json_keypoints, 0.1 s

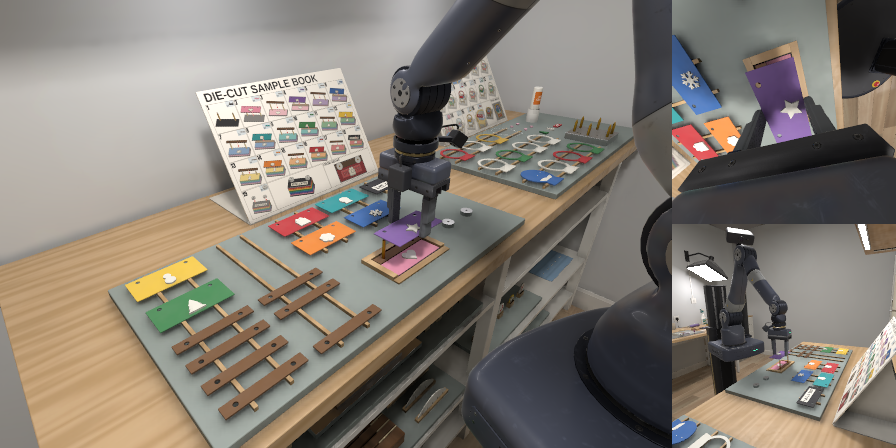R 444 69 87, 0 0 -100, -94 -35 0, 57. Base. Camera -64 402 428, 81 -31 -50, -37 -93 -2
{"arm": {"points": [443.8, 69.0, 207.4, 480.4, 82.6, 87.5, 408.2, 55.2, 87.2]}, "base": [0.0, 0.0, 0.000]}

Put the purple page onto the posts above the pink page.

{"arm": {"points": [443.6, 68.7, 206.1, 478.8, 81.9, 86.3, 409.9, 55.7, 85.9]}, "base": [-0.1, 0.0, 0.000]}
